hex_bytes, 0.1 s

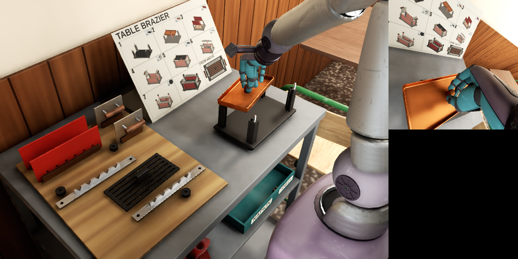R 150 570 850, 0 100 0, -21 0 98, 5, tips 15 36 124, 20 60 126, 3 53 125, -12 51 122, -27 53 109. Base. Camera 738, 0 65 76, 100 0 0

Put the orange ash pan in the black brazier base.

7928558038037F3848FFF800800800800800800800800800800800800800800800800800800
